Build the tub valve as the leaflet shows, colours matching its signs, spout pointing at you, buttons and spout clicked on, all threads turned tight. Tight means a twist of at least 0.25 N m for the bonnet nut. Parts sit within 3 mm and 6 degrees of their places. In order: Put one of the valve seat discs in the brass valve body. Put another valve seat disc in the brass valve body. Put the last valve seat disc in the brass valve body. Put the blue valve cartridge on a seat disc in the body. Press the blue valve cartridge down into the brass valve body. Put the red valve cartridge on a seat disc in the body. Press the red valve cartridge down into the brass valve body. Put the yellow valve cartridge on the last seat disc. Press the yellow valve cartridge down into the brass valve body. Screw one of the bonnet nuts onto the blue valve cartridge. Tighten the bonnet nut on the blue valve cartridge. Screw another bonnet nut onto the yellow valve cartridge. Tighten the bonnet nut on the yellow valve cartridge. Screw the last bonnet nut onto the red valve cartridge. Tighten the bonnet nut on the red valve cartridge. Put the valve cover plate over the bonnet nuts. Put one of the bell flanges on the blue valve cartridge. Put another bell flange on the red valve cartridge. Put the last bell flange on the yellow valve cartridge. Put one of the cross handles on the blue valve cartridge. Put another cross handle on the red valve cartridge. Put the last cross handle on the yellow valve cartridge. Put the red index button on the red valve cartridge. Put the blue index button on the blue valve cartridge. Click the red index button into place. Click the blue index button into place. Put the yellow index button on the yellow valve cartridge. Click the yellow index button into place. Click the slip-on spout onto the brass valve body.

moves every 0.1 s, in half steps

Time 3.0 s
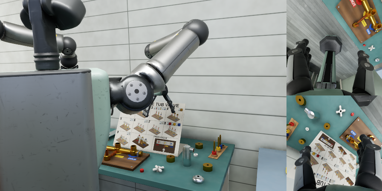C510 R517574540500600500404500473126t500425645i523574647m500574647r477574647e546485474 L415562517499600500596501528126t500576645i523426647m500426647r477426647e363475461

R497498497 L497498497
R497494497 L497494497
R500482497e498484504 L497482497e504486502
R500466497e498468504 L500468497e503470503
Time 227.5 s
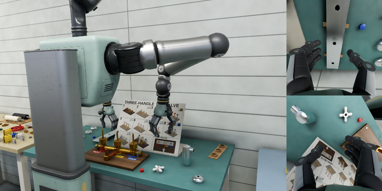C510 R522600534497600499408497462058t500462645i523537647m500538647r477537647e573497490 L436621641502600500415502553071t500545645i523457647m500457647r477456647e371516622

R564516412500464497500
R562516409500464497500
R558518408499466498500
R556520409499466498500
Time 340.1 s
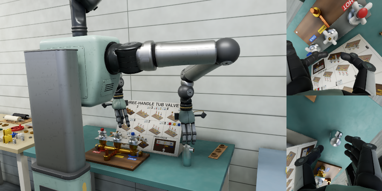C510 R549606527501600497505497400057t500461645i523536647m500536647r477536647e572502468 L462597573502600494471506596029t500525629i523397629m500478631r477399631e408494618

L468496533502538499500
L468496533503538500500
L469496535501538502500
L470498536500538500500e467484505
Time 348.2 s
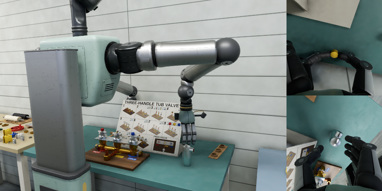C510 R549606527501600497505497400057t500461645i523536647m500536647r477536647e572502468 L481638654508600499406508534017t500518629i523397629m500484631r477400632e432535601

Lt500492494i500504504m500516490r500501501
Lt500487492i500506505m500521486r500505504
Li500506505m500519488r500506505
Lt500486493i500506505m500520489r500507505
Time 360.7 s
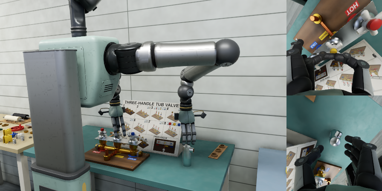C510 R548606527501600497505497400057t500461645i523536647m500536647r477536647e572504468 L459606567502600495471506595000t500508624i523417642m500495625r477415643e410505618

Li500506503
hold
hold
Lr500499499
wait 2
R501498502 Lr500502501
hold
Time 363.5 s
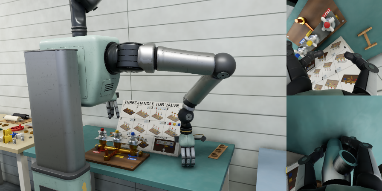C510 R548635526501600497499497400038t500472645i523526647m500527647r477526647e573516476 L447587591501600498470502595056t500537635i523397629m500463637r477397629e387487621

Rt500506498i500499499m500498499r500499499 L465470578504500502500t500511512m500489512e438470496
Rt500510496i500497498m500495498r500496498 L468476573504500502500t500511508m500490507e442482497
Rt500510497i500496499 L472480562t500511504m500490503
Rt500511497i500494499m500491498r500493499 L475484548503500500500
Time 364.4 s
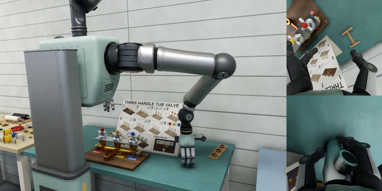C510 R548635526501600497499497400034t500476644i523520645m500527647r477518645e573516476 L439580610500600501470499596089t500554645i523397629m500447647r477397629e372482619

R497492500t500512497i500499500m500486497
R497486500
R499478498
R499472498i500498500m500483496r500498500
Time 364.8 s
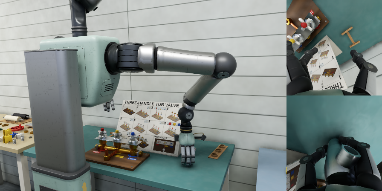C510 R548633526501600497499497400034t500477644i523520645m500528647r477517645e573515475 L439581610500600501470499596090t500555645i523397629m500447647r477397629e372482619

R497468500
R497468500
R497478500t500510497i500499500m500488497r500499500
Rt500508497m500489497r500501500
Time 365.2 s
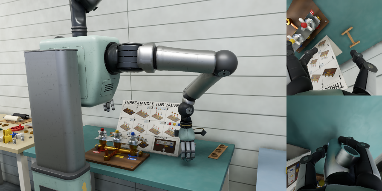C510 R548628526501600498499498400034t500476644i523519645m500528647r477516645e573513473 L439580610500600501470499596090t500555645i523397629m500447647r477397629e372482619

Rt500507498i500501500
Rr500501500
Rt500506498m500486496
Ri500499500m500487497
R497498497i500498500
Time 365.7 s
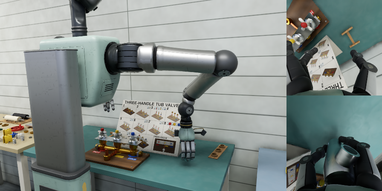C510 R548628526501600497499497400034t500476644i523520646m500528647r477517645e573513473 L439581610500600501470499596090t500555645i523397629m500447647r477397629e372482619

Rt500508498m500487497
Rt500509498i500498500r500499500
hold
Rm500487497
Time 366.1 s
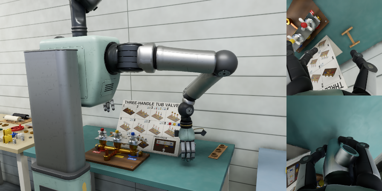C510 R548628526501600497499497400034t500476645i523519646m500527647r477517645e573513473 L439581610500600501470499596090t500555645i523397629m500447647r477397629e372482619

Rt500508498m500489497
R486496496500504500500t500506499i500500499m500490498r500501501
R465496490497514500500t500505499i500501500r500502501
R443494486497522500500t500504499m500491498
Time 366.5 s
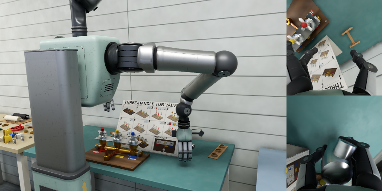C510 R544628525501600496492496400035t500475645i523519646m500527648r477518646e573514473 L439581610500600501470499596090t500555645i523397629m500447647r477397629e372482619

R425494483497528500500t500504499r500502500
R414494480497534500500m500492498
R406492481497538500500i500497499m500492498e501516550
R403490483497538500500t500507498i500496499r500499500e500514567
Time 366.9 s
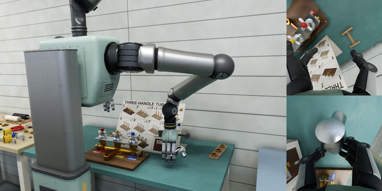C510 R525627521500600495467495406035t500474646i523522647m500526647r477519646e573517480 L439580610500600501470499596090t500555645i523397629m500447647r477397629e372482619

R402488485496538498500t500508498i500495499m500491498
R402486487496538498500r500498500
R400486491496540498500
R404484496496540498500r500499500
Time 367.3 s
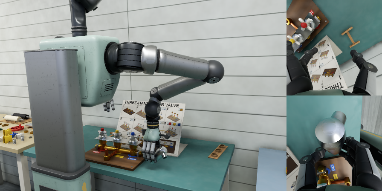C510 R504624518499600493442493419034t500474646i523521647m500526647r477519646e570523500 L439581610500600501470499596090t500555645i523397629m500447647r477397629e372482619

R403480502496538498500t500507498i500496498m500492498
R404476509496538498500e440512642
R407472517496540498500t500506498i500497498m500493498r500501500e426488649
R413466528496540498500i500497499e410462644
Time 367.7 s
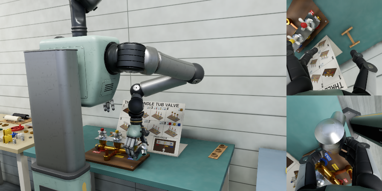C510 R484619521498600491421493439035t500473645i523521646m500526647r477519646e557526529 L439581610500600501470499596090t500555645i523397629m500447647r477397629e372482619

R418462537496540498500t500508498m500492498r500499500e411452620
R427458547496538498500t500510498i500495499m500491498r500498500e418436595
R438456557496538498500t500512496i500494498r500497499e439436567
R444456564497538497500t500511497
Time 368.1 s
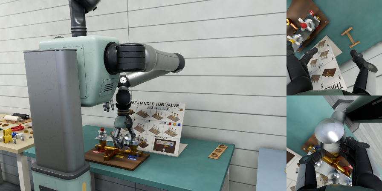C510 R470611533497599490407494463034t500474645i523521646m500526647r477519646e539514551 L439581610500600501470499596090t500555645i523397629m500447647r477397629e372482619

R447460567497538497500i500495498
R448474569496538498500t500510497r500498500e452456533
R452496563496536498500e454468529
R462516551497530497500e465500520
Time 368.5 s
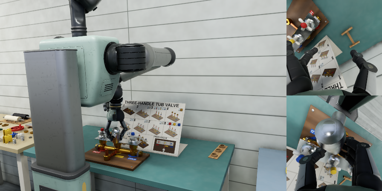C510 R458608547497599488401496491034t500474645i523521646m500526647r477519646e528506559 L439581610500600501470499596090t500555645i523397629m500447647r477397629e372482619

R478532527499524498500e481528509
R494530508500516500500t500509498e497528500
R500514500500506500500e502512499
Re500500500
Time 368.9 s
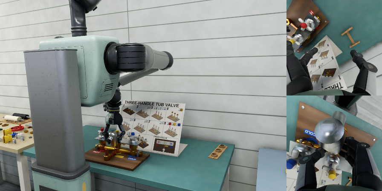C510 R457613550496599488400496500034t500474646i523521646m500526647r477519646e525511560 L439581610500600501470499596090t500555645i523397629m500447647r477397629e372482619

hold
Rt500509498i500496499m500492498r500499500
Rt500508498
hold
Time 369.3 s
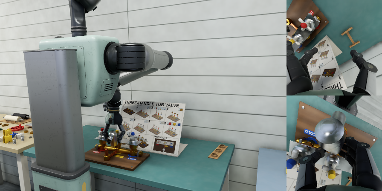C510 R457613550496599488400496500034t500473646i523521646m500526647r477519646e525510560 L439581610500600501470499596090t500555645i523397629m500447647r477397629e372482619

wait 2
R502496496
Rt500507498
R503496497
hold
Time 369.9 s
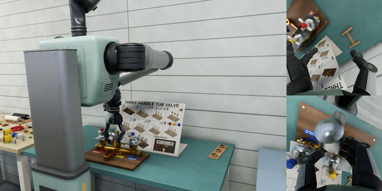C510 R457613550496599488400496500035t500473646i523521646m500525647r477519646e525510560 L439581610500600501470499596090t500555645i523397629m500447647r477397629e372482619

hold
R500498497t500508498
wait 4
R495498494486502499500
R486500491472502498500
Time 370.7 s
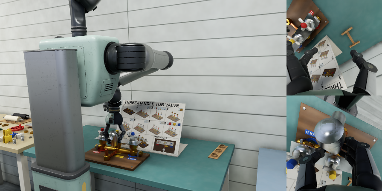C510 R457613549497599484400497501035t500473646i523521646m500525647r477519646e525511560 L439581610500600501470499596090t500555645i523397629m500447647r477397629e372482619

R484500490467502499500
R484500490466502498500
R485500489466502498500
R484500488466502498500e461506516
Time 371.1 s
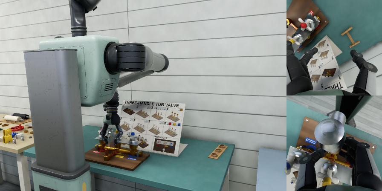C510 R453613547498592460400499503035t500473646i523521646m500525647r477519646e519514563 L439581610500600501470499596090t500555645i523397629m500447647r477397629e372482619

R485500489467500499500e452494521
R485500492469500498500e452498515
R489500494476502500500e467510510
Re489504502
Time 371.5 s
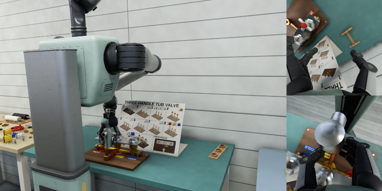C510 R450613545499581441400501504035t500473646i523521646m500525647r477520646e510515566 L439581610500600501470499596090t500555645i523397629m500447647r477397629e372482619

R502498496
hold
hold
hold
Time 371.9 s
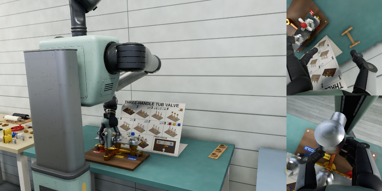C510 R450614545498580440400501504035t500473646i523521646m500525647r477520646e510515566 L439581610500600501470499596090t500555645i523397629m500447647r477397629e372482619

R499494490
R500490479499500498500
R500492466490500498500
R497498457483500499500 L502498496
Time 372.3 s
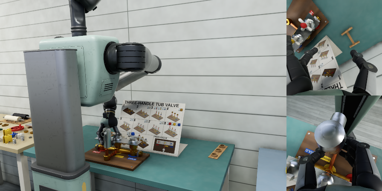C510 R450612541499579438400502504035t500473646i523521646m500525647r477520646e510516566 L439581610500600501470499596090t500555645i523397629m500447647r477397629e372482619

R497500457482500500500
R500498466486500499500
R500498482492502499500
hold
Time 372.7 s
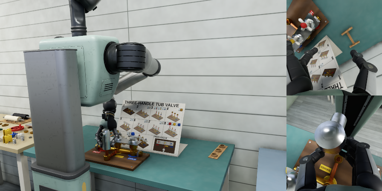C510 R449613534499572430400503504035t500473646i523521646m500525647r477519646e509519565 L439581610500600501470499596090t500555645i523397629m500447647r477397629e372482619

R500498497500500500500
hold
hold
R498498513501500502500
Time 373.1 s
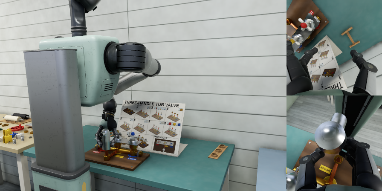C510 R449613534499572430400503504035t500473646i523521646m500525647r477519646e509520565 L439581610500600501470499596090t500555645i523397629m500447647r477397629e372482619

R497500515
hold
R502498499
hold
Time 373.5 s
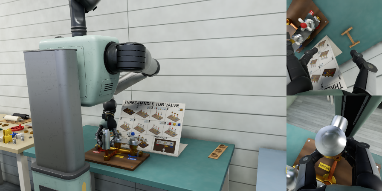C510 R449613536499572431400502504035t500473646i523520646m500526647r477519646e508519566 L439581610500600501470499596090t500555645i523397629m500447647r477397629e372482619

hold
Rt500507498i500498499m500493498
R500498497502500499500
hold
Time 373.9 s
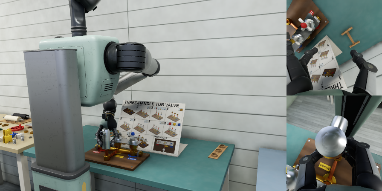C510 R449613536499572431400503504035t500473645i523520646m500526647r477519646e508519566 L439581610500600501470499596090t500555645i523397629m500447647r477397629e372482619

Rm500492498
Rt500508498i500497499
hold
Rm500491498
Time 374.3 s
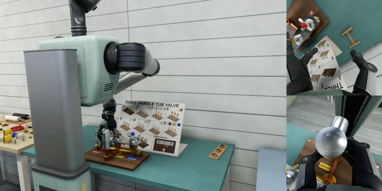C510 R449613536499572431400503504035t500474645i523520646m500526647r477519646e508519566 L439581610500600501470499596090t500555645i523397629m500447647r477397629e372482619

R502496499501506502500
R502492499501514502500
R505490496503522500500
R506490498503528500500
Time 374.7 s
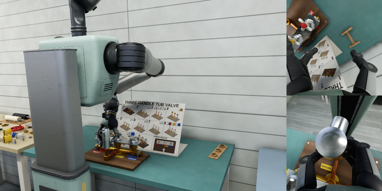C510 R449612536491573433401503516034t500474645i523520646m500526647r477519646e514520564 L439581610500600501470499596090t500555645i523397629m500447647r477397629e372482619

R506490498503532500500
R505490496503534500500
R503490495503536500500
R506490495503536500500
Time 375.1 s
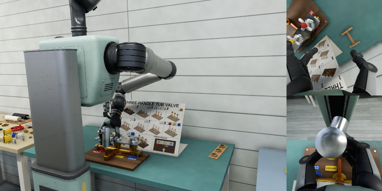C510 R449610536474575439409502541034t500474645i523520646m500526647r477519646e528523557 L439581610500600501470499596090t500555645i523397629m500447647r477397629e372482619

R505492496503536500500e564510455
R505494496502536499500e557508456
R503496497502536499500
R503496500504536499500
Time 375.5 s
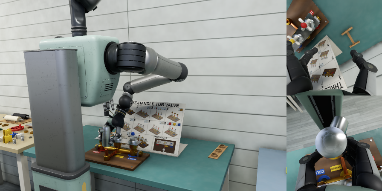C510 R450610536459576450423502564034t500474645i523520646m500526647r477519646e541525547 L439581610500600501470499596090t500555645i523397629m500447647r477397629e372482619

R503498500504536499500
R503498500502536499500
R501498502502536499500
R500498503503536497500e534506457
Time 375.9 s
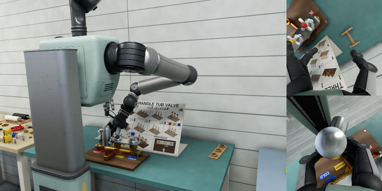C510 R450610537448578464444501583034t500474645i523520646m500526647r477519646e551529536 L439581610500600501470499596090t500555645i523397629m500447647r477397629e372482619

R501496504503536497500
R500496506502536499500
R498496504502536499500
R498498504502534499500
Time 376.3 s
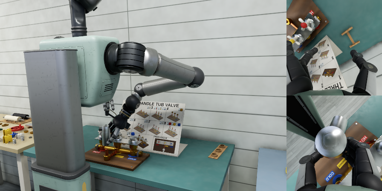C510 R450609539442579480468500595034t500474645i523520646m500526647r477519646e557531527 L439581610500600501470499596090t500555645i523397629m500447647r477397629e372482619

R498500504503536497500
R498500504502536496500
R498502504500536497500
R498502504502536499500e511508470
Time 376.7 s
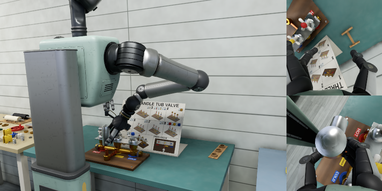C510 R449610541441580497495500600034t500474645i523520646m500526647r477519646e560534519 L439581610500600501470499596090t500555645i523397629m500447647r477397629e372482619

R498504501502536499500
R498506501500536500500
R497510500501536502500
R497510500501534502500
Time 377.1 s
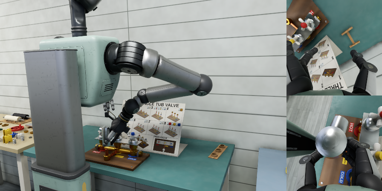C510 R449612541442580513522499598034t500474645i523520646m500526647r477519646e562538512 L439581610500600501470499596090t500555645i523397629m500447647r477397629e372482619

R500510497500532500500
R500510497500528500500
R499508498500520500500
R497504497500514500500
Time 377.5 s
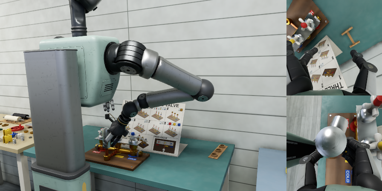C510 R449614542446580524539500592034t500474645i523520646m500526647r477519646e562543505 L439581610500600501470499596090t500555645i523397629m500447647r477397629e372482619

R499500496500508500500
hold
R499498498
R499498498
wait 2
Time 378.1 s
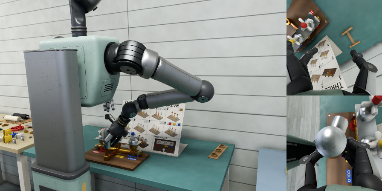C510 R449615541446580525542500591034t500474645i523520646m500526647r477519646e561544504 L439581610500600501470499596090t500555645i523397629m500447647r477397629e372482619

hold
hold
R497498500
hold
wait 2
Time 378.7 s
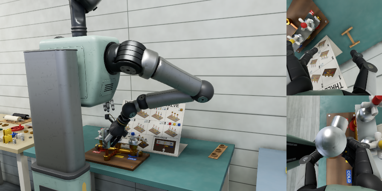C510 R449615542446580525542500591034t500474645i523520646m500526647r477519646e561544505 L439581610500600501470499596090t500555645i523397629m500447647r477397629e372482619

hold
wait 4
R498500494
R496502490
R498504491
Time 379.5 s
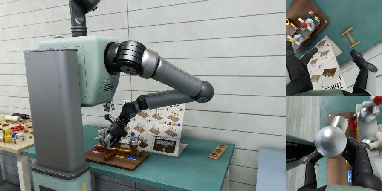C510 R448615541446580525541500591034t500474645i523520646m500526647r477519646e561545504 L439581610500600501470499596090t500555645i523397629m500447647r477397629e372482619

R499504496
R499506498
R499506498
R499506498
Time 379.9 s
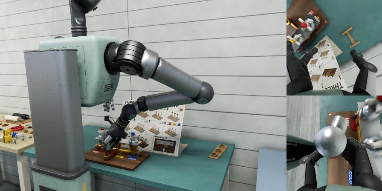C510 R448617541446580525541500591034t500474645i523520646m500526647r477519646e561546503 L439581610500600501470499596090t500555645i523397629m500447647r477397629e372482619

R500506497
R500508497
R500510497
R499512498
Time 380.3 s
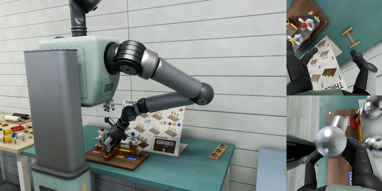C510 R448619540446580525541500591034t500474645i523520646m500526647r477519646e560547502 L439581610500600501470499596090t500555645i523397629m500447647r477397629e372482619

R500512500
R499510498
R500508497e498498501
Re500496503
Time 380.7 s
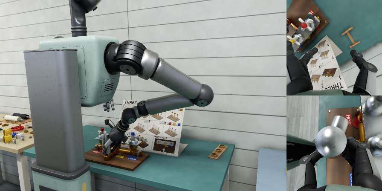C510 R448622540446580525541500591034t500474645i523520646m500526647r477519646e560548502 L439581610500600501470499596090t500555645i523397629m500447647r477397629e372482619

hold
hold
R499498498
hold
R499498498499496496500
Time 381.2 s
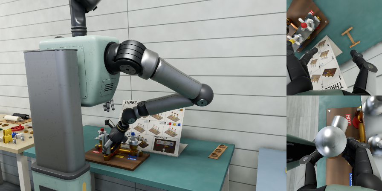C510 R448622540446581524541500591034t500474645i523520646m500526647r477519646e560548502 L439581610500600501470499596090t500555645i523397629m500447647r477397629e372482619

R497496500496492490500
R496496501494486484500
R496496501490482479500
R496496501490480477500
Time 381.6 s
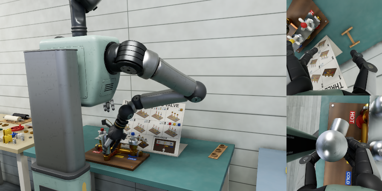C510 R448622541455588515531500595034t500474645i523520645m500526647r477519646e556546515 L439581610500600501470499596090t500555645i523397629m500447647r477397629e372482619

R494496502493476474500t500507498i500498500
R494498502495472476500i500499500
R494498500495470476500e438470599
R494498500495470476500i500501501m500492498
